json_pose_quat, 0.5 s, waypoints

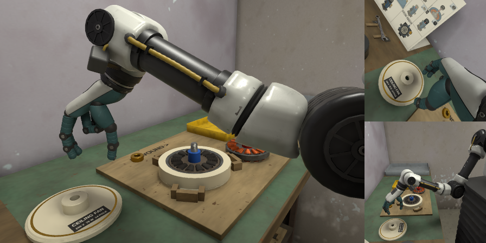R 562 -171 119, 1 1 -100, 97 23 1, 61, tips 15 9 124, 24 85 126, 6 85 125, -10 40 66, -21 39 60. Base. Camera 231 122 295, 42 -86 -29, -90 -43 -3
{"arm": {"position": [0.562, -0.171, 0.119], "rotation": [0.000, 0.621, 0.784, 0.004], "gripper": 0.061, "thumb": [0.015, 0.009, 0.124], "index": [0.024, 0.085, 0.126], "middle": [0.006, 0.085, 0.125], "ring": [-0.010, 0.040, 0.066], "little": [-0.021, 0.039, 0.060]}, "base": [0.000, 0.000, 0.000]}

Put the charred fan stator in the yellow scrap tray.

{"arm": {"position": [0.483, -0.277, 0.127], "rotation": [0.001, 0.869, 0.495, 0.000], "index": [0.023, 0.085, 0.126], "ring": [-0.010, 0.040, 0.065]}}
